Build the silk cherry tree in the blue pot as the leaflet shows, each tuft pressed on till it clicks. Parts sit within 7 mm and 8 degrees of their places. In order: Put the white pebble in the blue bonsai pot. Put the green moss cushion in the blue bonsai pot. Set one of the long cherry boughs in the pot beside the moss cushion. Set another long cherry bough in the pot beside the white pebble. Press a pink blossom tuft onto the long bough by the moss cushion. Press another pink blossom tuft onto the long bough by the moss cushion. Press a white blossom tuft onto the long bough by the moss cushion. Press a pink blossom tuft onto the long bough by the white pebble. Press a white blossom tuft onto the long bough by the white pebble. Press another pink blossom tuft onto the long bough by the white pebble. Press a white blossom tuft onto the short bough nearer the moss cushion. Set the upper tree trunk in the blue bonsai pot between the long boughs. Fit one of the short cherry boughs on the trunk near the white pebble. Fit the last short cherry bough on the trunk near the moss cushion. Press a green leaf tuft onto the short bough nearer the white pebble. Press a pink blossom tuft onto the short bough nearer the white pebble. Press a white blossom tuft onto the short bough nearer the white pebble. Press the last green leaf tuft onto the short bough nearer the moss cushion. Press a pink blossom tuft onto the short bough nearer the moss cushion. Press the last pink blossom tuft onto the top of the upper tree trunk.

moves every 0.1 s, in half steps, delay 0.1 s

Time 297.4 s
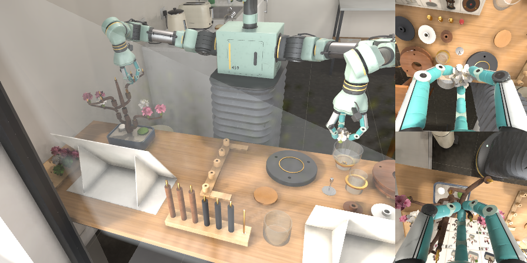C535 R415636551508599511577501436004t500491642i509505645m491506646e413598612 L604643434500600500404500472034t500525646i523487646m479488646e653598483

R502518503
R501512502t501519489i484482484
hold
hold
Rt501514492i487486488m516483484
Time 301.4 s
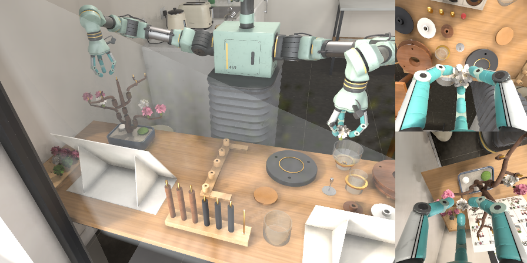C535 R385625554500600500547500412032t500476647i521512647m479512646e408594616 L606643441499600500406500466034t500525646i523487646m479488646e652598491

B491443551
B491438555
B491435558
B491435558
R500498500 B491437556
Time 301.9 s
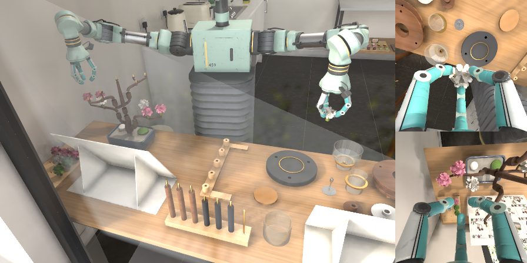C535 R364626536500600500564500423032t500476647i521512647m479512646e374594600 L605643472500600500415500447034t500525646i523487646m479488646e639598533

B491442552
B492449547
B493457539
B494467529
B496479519
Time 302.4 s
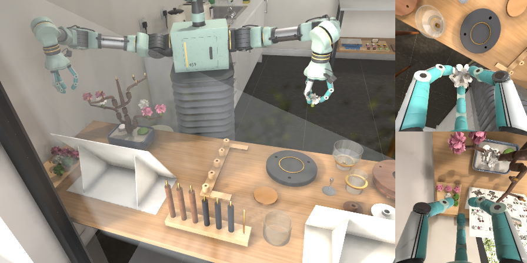C535 R353626521500600500575500434032t500476647i521512647m479512646e355594586 L600642493500600500424500435034t500525646i523487646m479488646e627598556

hold
hold
hold
R491508494t500493500i506504500m494504500 L484500499500504500500 B500499501
R471526484 L458498493500508500500
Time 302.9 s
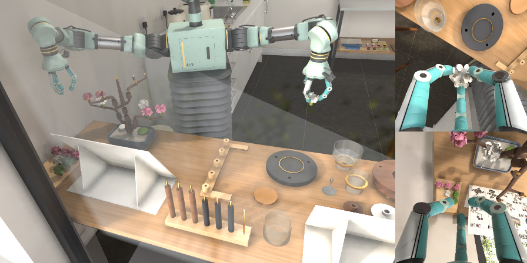C535 R353625518500600500576500436033t500475647i521512647m479512646e351594583 L601643496500600500425500434034t500525646i523487646m479488646e624598562

R452546468i505503500m495503500 L428504485500514500500
R445560454498500501500 L412512477500520500500
R441572441497500502500 L401526472500526500500
R440582437 L399536472500530500500
R442588436495500503500 L409548476498528501500
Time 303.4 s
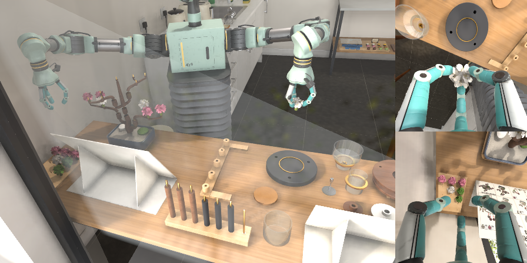C535 R340640506500600500576500436047t500469647i527516647m473516647e352598574 L581647491500600500415500447034t500525646i523487646m479488646e616599551

R443594438 L428554482500524503500
R450598437495500503500 L456552490500516503500t501487495i483512491m512508494
R460602438495500503500 L478542496500510500500t501487495i484511492m511507495
R473608438496500505500 L496524501t501487495
R485610444496500505500 L501510502498502501500t501487495
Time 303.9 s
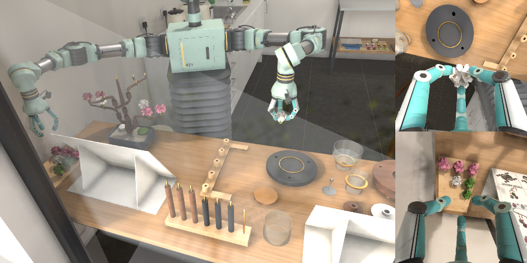C535 R330661493499600498576500435047t500469647i527516647m473516647e356604562 L570657488500600500409500458034t500525646i523487646m479488646e612603545

R501604453
R514592465495500503500
R523570476
R522550486
R518528494
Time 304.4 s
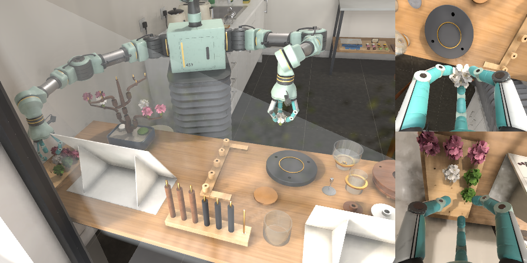C535 R331683483496600496576500435047t500469647i527516647m473516647e363616550 L570658488499600500409499458034t500525646i523487646m479488646e613604545

R513514498 L502498503
R508504501
hold
hold
hold
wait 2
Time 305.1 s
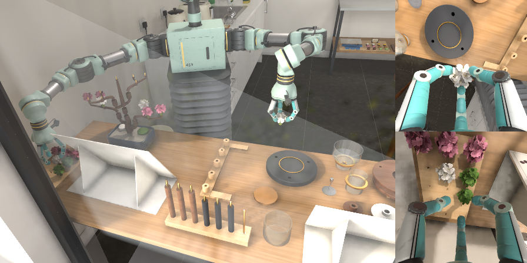C535 R332686482496600496576500435047t500469647i527516647m473516647e363618550 L570658488499600500409499458034t500525646i523487646m479488646e613604545

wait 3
R503494505 L504498502t501487495i485512492m511506495
L506500501
hold
R505496504
hold
hold
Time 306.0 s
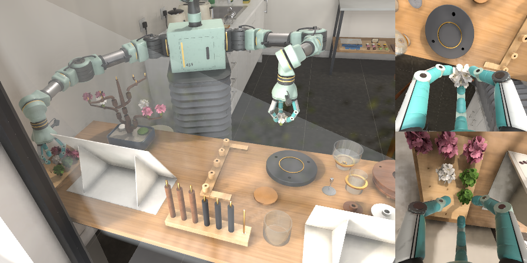C535 R333686483496600496576500435047t500469647i527516647m473516647e363618550 L571659488499600500409499458034t500525646i523487646m479488646e613604545

R506508498500498500500
R511520495
R514536492500496500500
R514546492
R511550495
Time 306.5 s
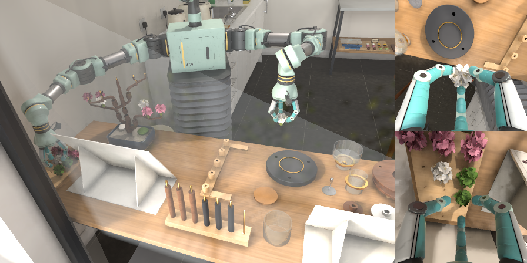C535 R334692481496600496577500437047t500469647i527516647m473516647e365621548 L571659488499600500409499458034t500525646i523487646m479488646e613604545

R507550500
R502540503
R502530503
R502516503
hold
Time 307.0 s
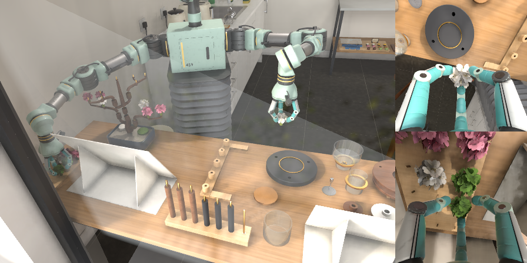C535 R335701481496600496577500437047t500469647i527516647m473516647e367626546 L571659488499600500409499458034t500525646i523487646m479488646e613604545

hold
hold
Rt500504500i496498500m503498500
Rt500505500i496497500m504497500
Rt500505500i496497500m504497500
Rt500505500i496497500m504497500
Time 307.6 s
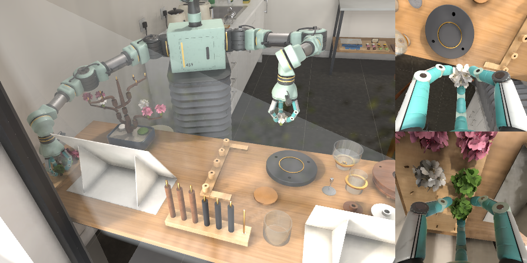C535 R335701481496600496577500437039t500473647i524514647m476514647e367627546 L571659488499600500409499458034t500525646i523487646m479488646e613604545

Rt500501500i495498500m501500500
Rt500502499i497498499m503498499
Rt500506498i493496497m508496497
Rt500504499i496497498m506497498
Rt500504499
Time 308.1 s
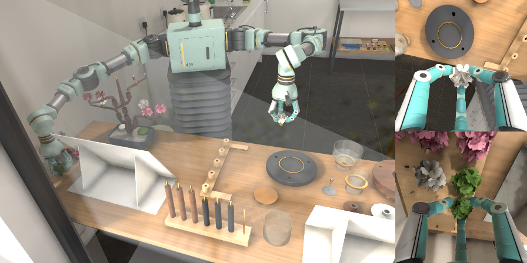C535 R335701481496600496577500437036t500474647i522513647m477513647e367627546 L571659488499600500409499458034t500525646i523487646m479488646e613604545

hold
R502494503t500505498i494497497m507496497
R502482503t500509496i489494495m512493495
R502468503t500512495i485492493m515491493
R504452509m515491493
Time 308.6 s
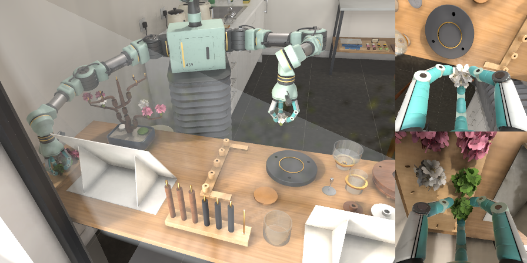C535 R335699481496600496577500437034t500475646i522513646m478513646e366625546 L571659488499600500409499458034t500525646i523487646m479488646e613604545

R506442518500502500500
R506426535500506500500i485492493m515491493
R508412553500508500500i485491493m516491493
R513402570502510499500t500512495
R520398579502510499500t500513495i483491492m518490492
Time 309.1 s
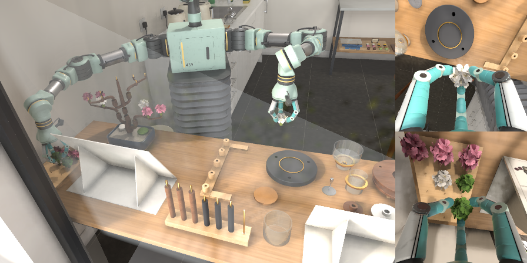C535 R336685487496600496575500434034t500475646i522512646m478513646e359618555 L571659488499600500409499458034t500525646i523487646m479488646e613604545

R527396582503512498500t500515494i481490491m520489490
R535396580503512498500t500516493i479489489m521488489
R541396579503514498500
R546396575504514499500
R554396572504514499500
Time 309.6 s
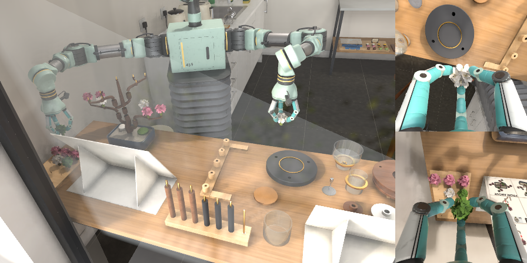C535 R342662505496600497568500427034t500476646i522512646m478513646e350610576 L571659488499600500409499458034t500525646i523487646m479488646e613604545

R562398566503514498500
R569400562503514498500
R574400555503514498500
R581402548504512499500e504464499
R586404542503512498500e508450494 Lt501487495i484513492m511505496
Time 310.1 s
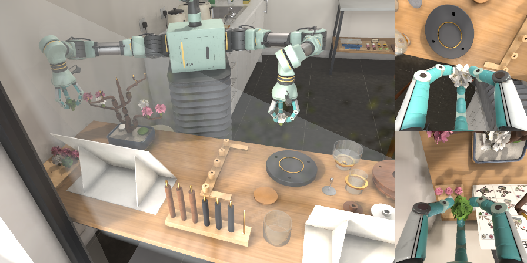C535 R356640519497600499560501420033t500476646i522512646m478513646e348606585 L571658488499600500409499458034t500525646i523487646m479488646e613604545

R593406534503512498500e513434488
R597412529503512498500e519428482
R593426520504510499500e521434475
R583442512503508498500e522444472
R565462505e519458474
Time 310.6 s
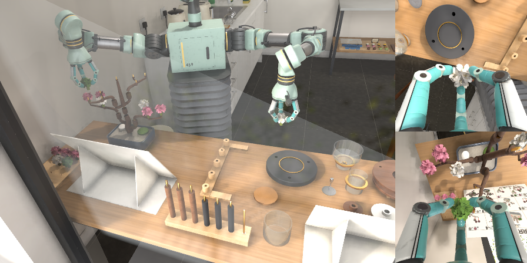C535 R376622526497600501553503415033t500476646i522512646m478512646e350594584 L571659488499600500409499458034t500525646i523488646m479488646e613604545

R546476502502504499500
R527492503
R514498502
R506500501499500498500
hold
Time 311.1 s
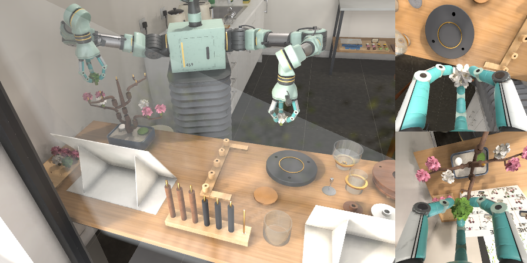C535 R384618526497600502551503414033t500476646i522512646m478512646e353588580 L571659488499600500409499458034t500525646i523488646m479488646e613604545

hold
Rm522489488
hold
hold
Lt501487495m510507495
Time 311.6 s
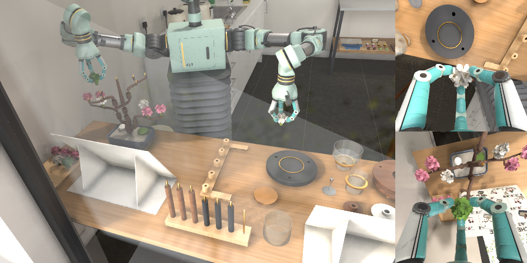C535 R384618526498600502551503414033t500476646i522512646m478513646e353588580 L571659488499600500409499458034t500525646i523488646m479488646e613604545

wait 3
R500498503
hold
R500500503
hold
hold
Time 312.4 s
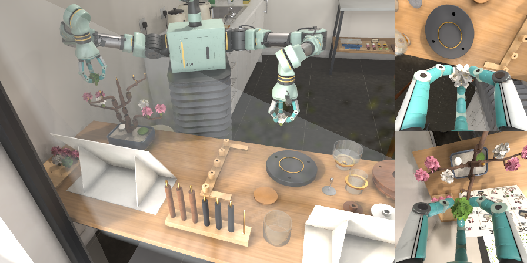C535 R384619526498600502551503414033t500476646i522512646m478513646e353589580 L571659488499600500409499458034t500525646i523488646m479488646e613604545

hold
R502508506498500497500
R503520510497502492500i478490489m522489489
R501530512
R500528510
R501524504
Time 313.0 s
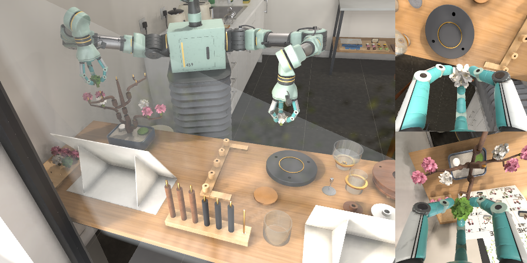C535 R384623527501600501550500413033t500476646i522512646m478513646e351594582 L571659488499600500409499458034t500525646i523488646m479488646e613604545

R502518503
R502516503
R502514503
hold
hold
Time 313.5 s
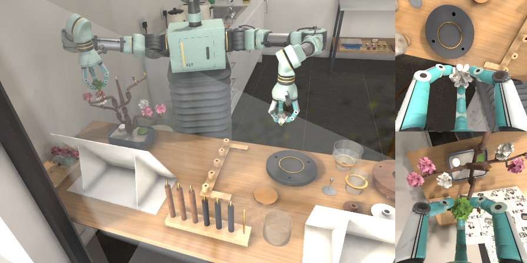C535 R385628527502600501550500413033t500476646i522512646m478513646e350596582 L571659488499600500409499458034t500525646i523488646m479488646e613604545

hold
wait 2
R500504503
R498512501
R498518501
R501518502
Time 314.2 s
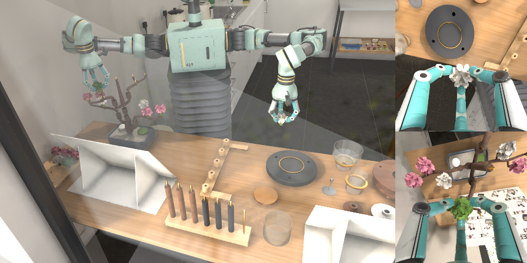C535 R384629527502600501550500413033t500476646i522512646m478513646e350597583 L571659488499600500409499458034t500525646i523488646m479488646e613604545

hold
R502508503500500500500
Ri479490491
L501498502
hold
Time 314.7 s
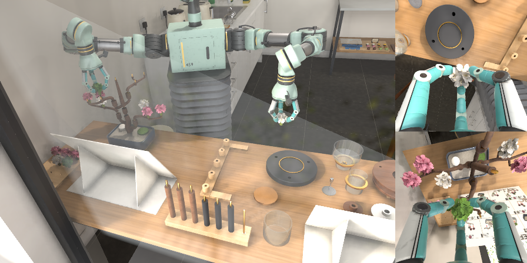C535 R384630527501600499550499414033t500477645i521513646m477513646e349598583 L571659488499600500409499458034t500525646i523488646m479488646e613604545

Rt500511495i484492493m518492492
R502506506t500504499i494497498m506497498
Rt500499500i501500500m499500500
R503502505t500498500i502501500m499501500
Rt500497500i503502500m499502500
R502496503t500496500i503502500m498502500
R500490503t500494501i505503501m496503500
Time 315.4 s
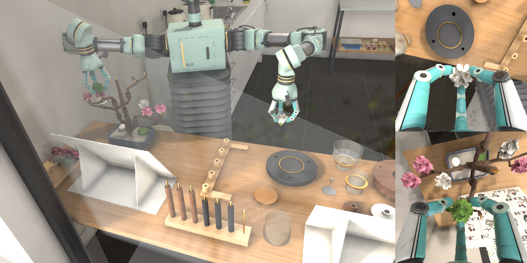C535 R384631527502600500550499413041t500472646i524515646m474515646e349598583 L571659488499600500409499458034t500525646i523488646m479488646e613604545

R500474503m497502500
R500458503t500497500
R498444501500498500500t500498500i502500500
R494436502500496500500
R476438497500494500500i501500500
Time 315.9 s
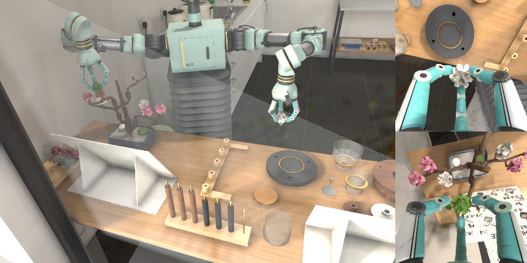C535 R384624527502600500551499414050t500467646i528517647m471517646e350595582 L571658488499600500409499458034t500525646i523488646m479488646e613604545

R455450495500492500500
R424478490500490500500
R402508487500486503500 Lt501487495m510505496
R388538484500484503500
R388558484500482503500
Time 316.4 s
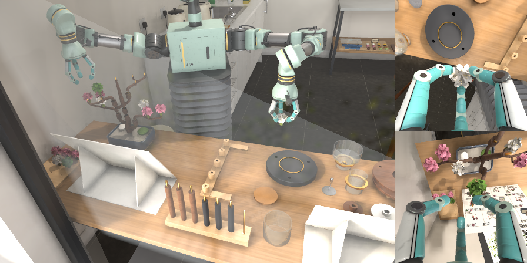C535 R369618524502600500557499418050t500467646i529516646m471517646e351590584 L571658488499600500409499458034t500525646i523488646m479488646e613604545

R391572485500480503500
R396578486500480503500
R399584486498478501500
R405588487498478501500
R410594488498478501500
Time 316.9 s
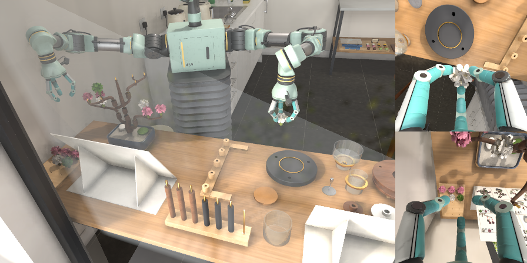C535 R343638520502600501571499430050t500467646i529516646m471517646e348600586 L571658488499600500409499458034t500525646i523488646m479488646e613604545

R416598489500480503500
R420604491500480503500
R424606490500480503500
R434610491497480502500
R441612490497482502500
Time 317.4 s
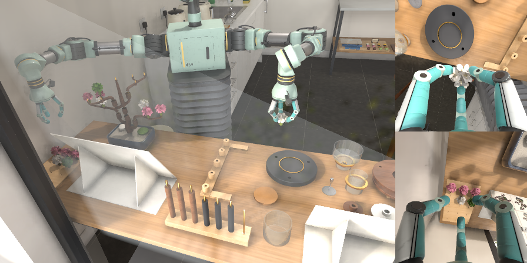C535 R326659517501600502580500441050t500467646i529516646m471517646e348605584 L571658488499600500409499458034t500525646i523488646m479488646e613604545

R455610493497484502500
R467600494498486501500
R483580497498490501500
R493558500498494501500
R500534500498496501500
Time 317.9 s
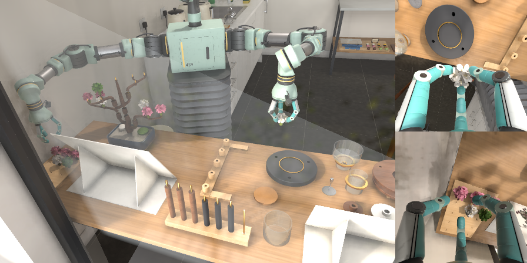C535 R317682515500600501587500450050t500467646i529516646m471517646e349611577 L571658488499600500409499458034t500525646i523488646m479488646e613604545

R501518502
R501506502
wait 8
R504496502
hold
hold
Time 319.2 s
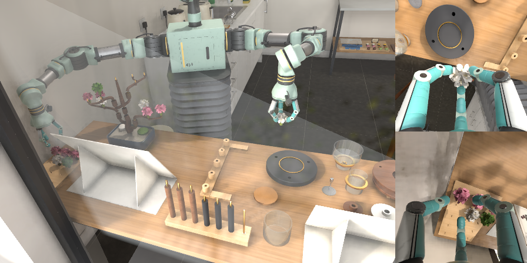C535 R317686515500600501587500451050t500467646i529516646m471517646e349613576 L571658488499600500409499458034t500525646i523488646m479488646e613604545

hold
R504514502
R504534502t500503499i495497499m505498499
R504554502t500502500i499499500m502499500 Lt501487495i484512491m510507496
R504560502t500503499i496498499m504498499
R502554503497500500500t500499500i500501500m499500500
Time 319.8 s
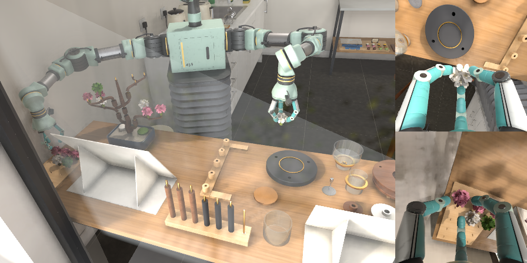C535 R317692515500600501587500451046t500469646i526515646m473516646e350615575 L571658488499600500409499458034t500525646i523488646m479488646e613604545

R502542503t500499501i501501501m499500501
R502524503t500499501i502501501
hold
hold
hold
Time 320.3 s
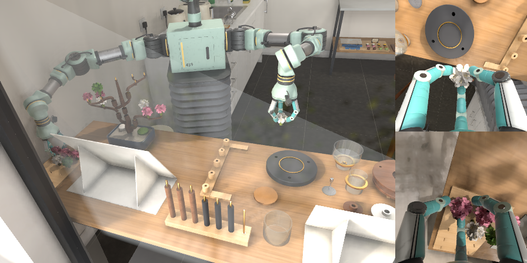C535 R317701515500600500587500451047t500468647i527516647m473516647e350618574 L571658488499600500409499458034t500525646i522488646m479488646e613604545

Rt500504500i496498500m504498500
Rt500505500i495497500m505497500
Rt500505500m505497500
Rt500505500i495497500m505497500
Rt500501500i495497500m501500500
Rt500502499i498499499m503498498
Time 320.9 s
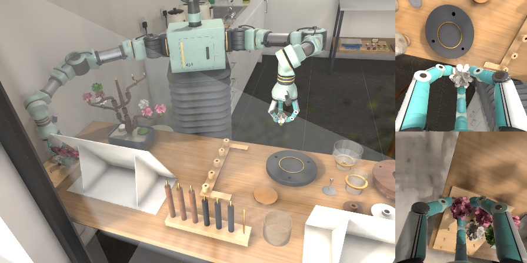C535 R317701515500600500587500451037t500473647i523513647m477513647e350618574 L571658488499600500409499458034t500525646i522488646m479488646e613604545

Rt500505498i495497497m508495497
Rm507496497
hold
hold
R504482502t500508497i491495497m510494496
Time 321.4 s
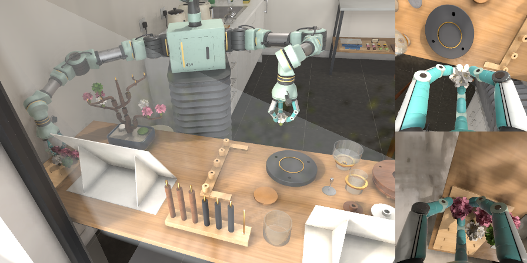C535 R317701515500600500587500451035t500473647i522512646m478513647e350618574 L571658488499600500409499458034t500525646i522488646m479488646e613604545

R504468502t500513495i486492494m515491493 Lt501487495i485512492m511505496
R504452502t500515494i483490492m518489491
R508440501500498500500
R518422502e496468515 Le497502495
R533404501500496500500
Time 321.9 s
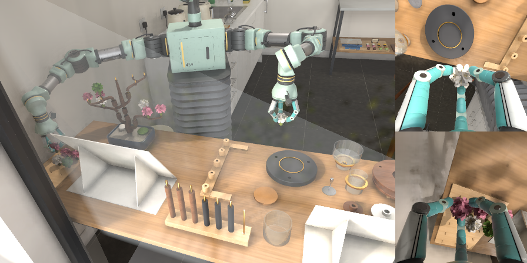C535 R318694515500600500587500451034t500474646i521512646m478513646e350616576 L571658488499600500409499458034t500525646i523488646m479488646e613604545

R547390501t500513495i486492493m516490492
R559386500503496500500t500514494i484491492m518488491
R568386498503496500500t500516494i482489491m520487490
R572386498502494499500t500518492i480488489m522486488
R575388498502494499500
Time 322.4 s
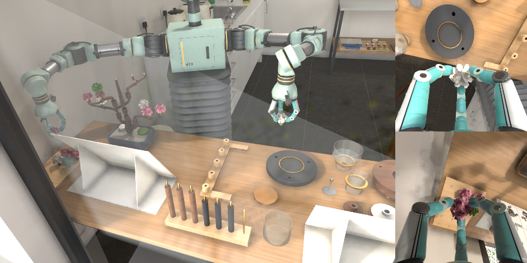C535 R328671515500600500589500454033t500474646i520512646m478513646e348609583 L571658488499600500409499458034t500525646i523488646m479488646e613604545

R580390499502494499500
R583394499502494499500
R585394498502494499500e511452485
R588398499502494499500
R589398498502494499500
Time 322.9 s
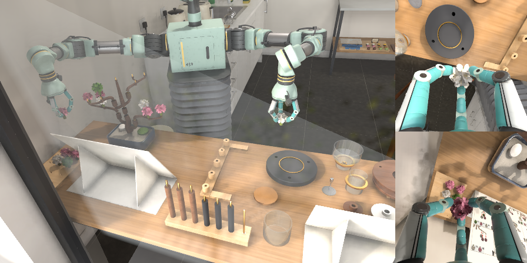C535 R347645514500600501591500458033t500475646i520512646m478513646e349600583 L571658488499600500409499458034t500525646i523488646m479488646e613605545

R592402498502494499500
R595404499502494499500
R598408499502494499500
R599412498502494499500
R602418498
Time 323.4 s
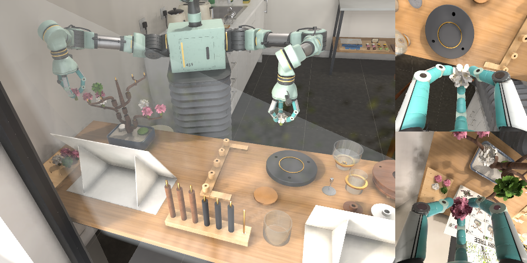C535 R366626514500600501593500462033t500475646i520512646m478513646e353590579 L571658488499600500409499458034t500525646i523488646m479488646e613605545

R602430498502496499500
R592452498502496499500
R578478499
R554504500m521485488
R531520502500498500500
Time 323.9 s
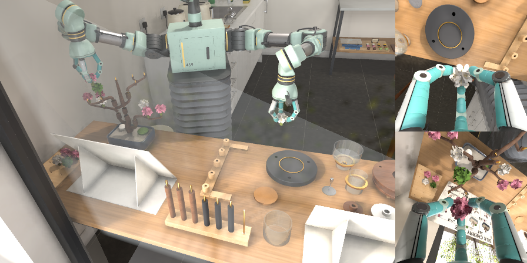C535 R387613513500600502594501465033t500475646i520512646m478513646e359580571 L571659488499600500409499458034t500525646i523488646m479488646e613605545

R511522502
R502516503
hold
hold
hold
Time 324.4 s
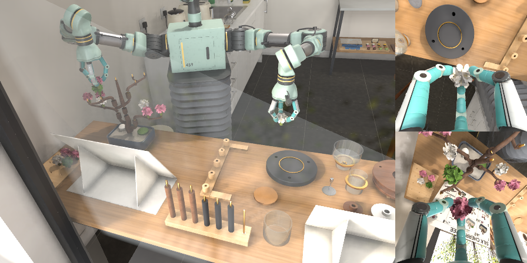C535 R391617513500600503594501466033t500475646i520512646m478512646e359583569 L571658488499600500409499458034t500525646i523488646m479488646e613605545

hold
R501498502
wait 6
R500498503
hold
Ri481489490m521484488
hold
hold
R496512501501500494500
R490524497501500492500
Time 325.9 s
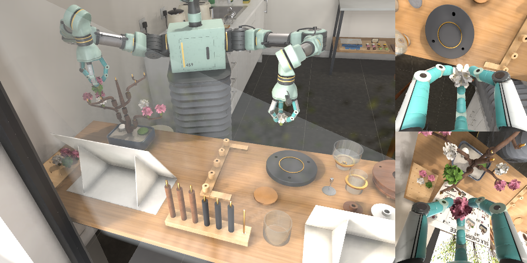C535 R391617513500600503594501466033t500474646i520512646m478512646e359583569 L571659488499600500409499458034t500525646i523488646m479488646e613605545

R489534498501500492500
R492534499500500493500 Lt501487495i485512493m511506495
R497530502
R500524503
R502518503
